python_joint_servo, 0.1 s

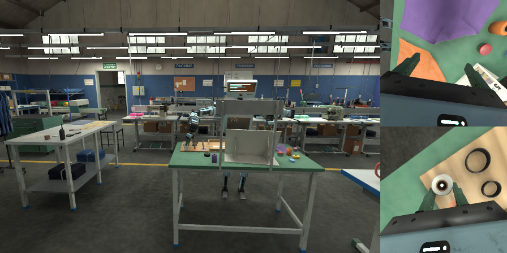R joints 110 54 -101 61 77 -85 -64, 554 -568 66, -10 -33 -94, -96 29 0, 42. L joints 113 51 -83 113 93 -96 -13, 459 234 178, 0 0 -100, 97 25 0, 110. Torso joints 433. Base. Camera 2348 -394 627, -97 -8 -21, -8 100 1
right.servo_j([1.923, 0.947, -1.760, 1.070, 1.336, -1.491, -1.115])
right.gripper.move(0.042)
left.servo_j([1.981, 0.886, -1.446, 1.969, 1.615, -1.678, -0.234])
left.gripper.move(0.110)
torso.move(0.433)
base.move(0.000, 0.000, 0.000)

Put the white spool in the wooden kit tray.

right.servo_j([1.923, 0.949, -1.761, 1.075, 1.329, -1.486, -1.108])
right.gripper.move(0.056)
left.servo_j([1.980, 0.886, -1.447, 1.968, 1.614, -1.678, -0.235])
